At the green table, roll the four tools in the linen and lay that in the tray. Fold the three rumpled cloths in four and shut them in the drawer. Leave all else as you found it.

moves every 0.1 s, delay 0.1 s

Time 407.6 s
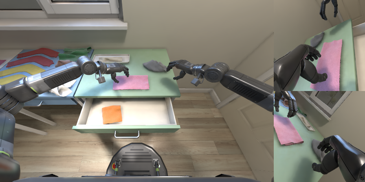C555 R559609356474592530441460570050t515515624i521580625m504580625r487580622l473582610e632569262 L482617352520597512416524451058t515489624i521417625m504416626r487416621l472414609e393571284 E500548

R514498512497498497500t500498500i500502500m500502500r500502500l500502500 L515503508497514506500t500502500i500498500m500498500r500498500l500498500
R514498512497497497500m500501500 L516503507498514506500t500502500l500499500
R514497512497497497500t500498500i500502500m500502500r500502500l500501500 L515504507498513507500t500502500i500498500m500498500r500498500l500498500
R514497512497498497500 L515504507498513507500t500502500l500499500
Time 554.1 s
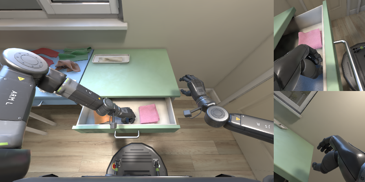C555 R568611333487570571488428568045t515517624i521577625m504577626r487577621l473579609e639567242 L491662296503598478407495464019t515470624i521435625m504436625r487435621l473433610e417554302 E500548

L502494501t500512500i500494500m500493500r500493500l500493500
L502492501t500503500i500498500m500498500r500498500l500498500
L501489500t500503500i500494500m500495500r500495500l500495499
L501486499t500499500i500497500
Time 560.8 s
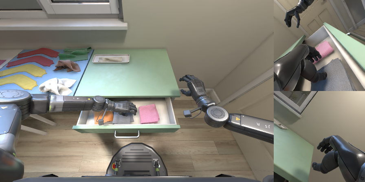C555 R568611333487569571488428568045t515517624i521577625m504577626r487577621l473579609e639567242 L494659309540592502408540496047t515486624i521423625m504423625r487423621l473420609e396578285 E500548

L508501502t499500500
L506501501t499499500
L505501500
L503501500
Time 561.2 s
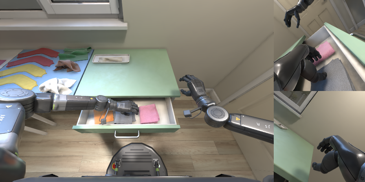C555 R568611333487569571488428568045t515517624i521577625m504577626r487577621l473579609e639567242 L497659310540591502409540496047t515485624i521423625m504423625r487423621l473420609e398579286 E500548

Lt500499500
hold
hold
L500492499t500500501
L499483499t500501501i500499500m500499500r500498500l500499500
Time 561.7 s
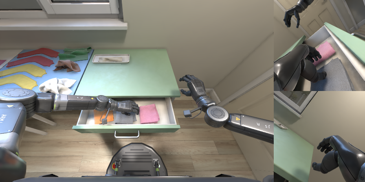C555 R568611333487570571488428568045t515517624i521577625m504577626r487577621l473579609e639567242 L497658310540591502409540496045t514484624i521423625m504423625r487423621l473420609e398579286 E500548

L497472498500499498500
L495465497499498497500t501502500i500498500m500498500r500498500l500498500
L491462497500497496500
L487463497500496495500i500498500m501498500r500499500l500498500
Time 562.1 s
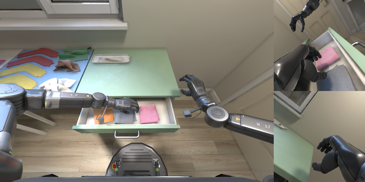C555 R568611333487569571488428568045t515517624i521577625m504577626r487577621l473579609e639567242 L495645309543590503410543494049t515486625i521421625m503421625r487421621l473418609e393571284 E500548

L481466498500495495500
L476470499500494496500t500501499r500498500
L471474501501493496500i500499500m500499500
L468477501501492496500t500502500i500499500l500499500
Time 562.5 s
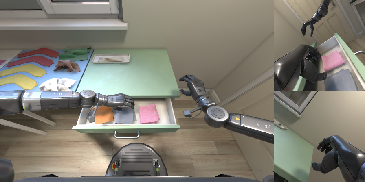C555 R568611333487569571488428568045t515517624i521577625m504577626r487577621l473579609e639567242 L486633309548587508414549487051t515486624i521420625m504420625r487419621l473417609e382565274 E500548

L468479502500491496500i500499500
L468478502500491496500i500498500m500498500r500499500l500498500
L468479502501491496500l500499500
L467479502501491496500t500501500r500499500l500499500
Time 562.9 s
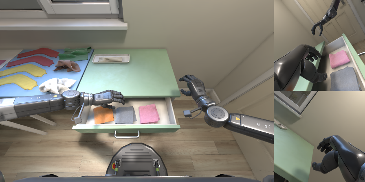C555 R568611333487569571488428568045t515517624i521577625m504577626r487577621l473579609e639567242 L474624310552584515419554477055t515488625i521418625m504418625r487418621l473415609e374562259 E500548

L466482503501490496500
L466484504501489497500i500499500r500499500
L465488506501488497500
L464489507502488497500t500501500m500499500r500499500l500499500
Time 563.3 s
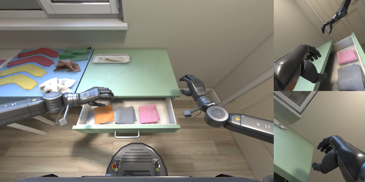C555 R568611333487569571488428568045t515517624i521577625m504577626r487577621l473579609e639567242 L460618312553582524426558466056t515489625i521417625m504418625r487417621l473415609e369559244 E500548

L463492507502487497500
L464492507502487497500i500499500r500499500
L464493508501487497500
L464493508502487497500t500501500m500499500
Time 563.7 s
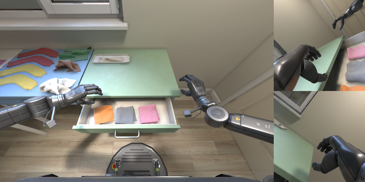C555 R568611333487569571488428568045t515517624i521577625m504577626r487577621l473579609e639567242 L445614315551579535436562455057t515489625i521417625m504417625r487416621l473414609e367557232 E500548

L464493508502486497500
L465492507502487497500r500499500l500499500
L469493507502488498500
L474494506502490499500
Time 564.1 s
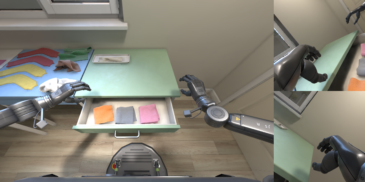C555 R568611333487569571488428568045t515517624i521577625m504577626r487577621l473579609e639567242 L431612319546576546447566446059t515490625i521416625m504416625r487416621l473413609e366555224 E500548

L480495505502492499500
L486496503501495499500
L493498502500497499500
hold
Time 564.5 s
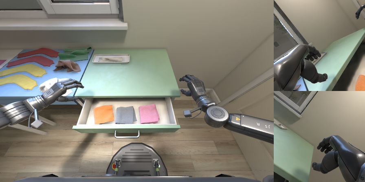C555 R568611333487569571488428568045t515517624i521577625m504577626r487577621l473579609e639567242 L425610320543574551453567443059t515490625i521416625m504416625r487415621l473413609e367554221 E500548

hold
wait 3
L501500501
hold
hold
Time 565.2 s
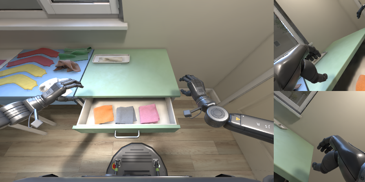C555 R568611333487569571488428568045t515517624i521577625m504577626r487577621l473579609e639567242 L425610321543574551453567443059t515490625i521416625m504416625r487415621l473413609e367554221 E500548

hold
B497501500
B487504500
B473507500
B459511501
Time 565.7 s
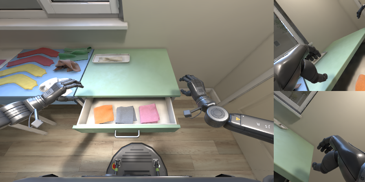C555 R568612333487570570488429569045t515517624i521577625m504577626r487577621l473579609e638567238 L425611320543575551453567442059t515490625i521416625m504416625r487415621l473413609e366554217 E500548

B448514501
B441516501
B439517501
B442516501
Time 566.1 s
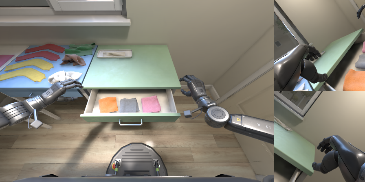C555 R568611333487569571488428568045t515517624i521577625m504577626r487577621l473579609e639567239 L425610320543574551453567443059t515490625i521416625m504416625r487415621l473413609e366554218 E500548

B448515501
B459511500
B472508500
B486504500
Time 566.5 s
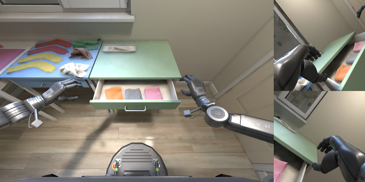C555 R569610334487569571487428568045t515517624i521577625m504577626r487577621l473579609e640568243 L425610321543574552453567443059t515490625i521416625m504416625r487415621l473413609e367554222 E500548

hold
hold
hold
hold
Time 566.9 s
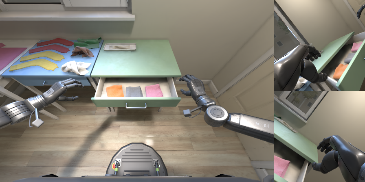C555 R568611334487570571488428568045t515517624i521577625m504577626r487577621l473579609e639567242 L425611321543574551453567442059t515490625i521416625m504416625r487415621l473413609e366554221 E500548

hold
hold
hold
hold
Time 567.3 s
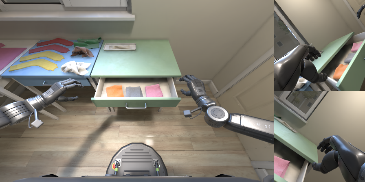C555 R568611333487569571488428568045t515517624i521577625m504577626r487577621l473579609e640567242 L425610321543574551453567443059t515490625i521416625m504416625r487415621l473413609e367554221 E500548

R494503497
R486506492500501500500
R476510487
R471512485500502500500i500499500
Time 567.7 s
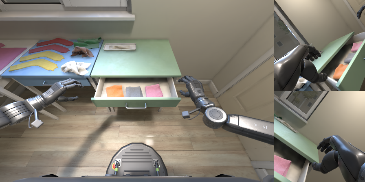C555 R565613331488569571488428568045t515517624i521577625m504577626r487577621l473579609e638571245 L425610321543574551453567443059t515490625i521416625m504416625r487415621l473413609e367554221 E500548

R469514484
R468515483501502500500t500501500m500499500
R468514483
R468514484500502500500r500499500l500499500e480533518
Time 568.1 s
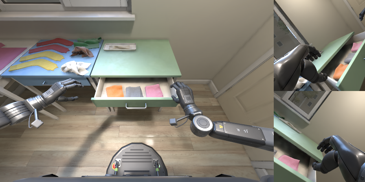C555 R552618324490569572490427568044t515517624i521576625m504576626r487577621l473579609e632584251 L425610321543574551453567443059t515490625i521416625m504416625r487415621l473413609e367554221 E500548

R468514484e477532517
R469514484500502500500t500501500e475533514
R469514483i500499500e473535510
R469515484500502500500i499500500m500499500r500499500l500499500e471535509
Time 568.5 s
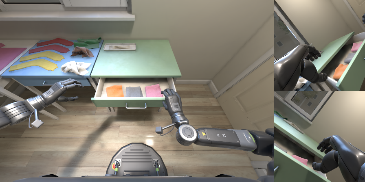C555 R539624318491569572492427568043t515518624i521576625m504576626r487576621l473578609e622598257 L425611321543574551453567443059t515490625i521416625m504416625r487415621l473413609e367554221 E500548

R469517487501502500500i500499500e469534507
R469519490501502500500e466532506
R470522494500503500500t500505500i500498500m500498500e466530504
R471524497500503501500t500501500i499500500m500499500r500499500l500499500e465528504
